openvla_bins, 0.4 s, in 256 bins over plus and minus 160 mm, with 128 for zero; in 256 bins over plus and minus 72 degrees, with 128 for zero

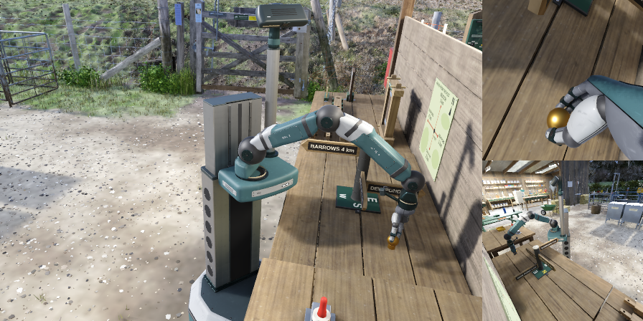R 558 289 1313, -34 93 -10, 44 25 86, 33, tips 15 22 124, 21 69 126, 4 70 125. Base. Camera 931, 1 -90 -44

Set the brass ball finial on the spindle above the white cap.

138 78 135 128 109 119 47 128 128 128 128 128 128 128 128 128 128 128 128
